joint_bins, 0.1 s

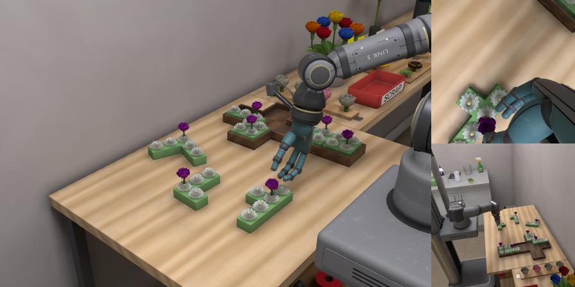R joints 87 68 86 136 112 -62 -40, 357 27 89, 10 76 -64, -9 -64 -77, 30, tips 12 18 105, 18 61 106, 4 61 105. Torso joints 543. Base. Camera -125 756 647, 58 -64 -49, -75 -67 -1

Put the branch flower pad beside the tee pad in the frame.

124 128 125 128 125 130 132 97 128 128 128 128 128 128 128 128 128 128 128 128 128
